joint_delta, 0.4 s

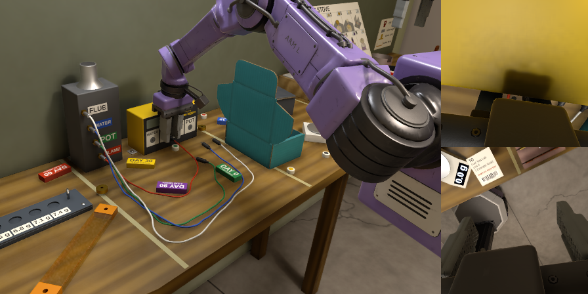R joints 144 55 51 76 67 132 146, 510 -418 344, 0 0 -100, 0 -100 0, 94. L joints 118 -4 -8 64 26 -57 24, 649 263 50, 10 2 -99, 26 -97 0, 26. Torso joints 741. Base. Camera -190 642 510, 74 -48 -47, -51 -86 7

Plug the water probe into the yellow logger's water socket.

R500500500499500500499500 L557449533570498513499500
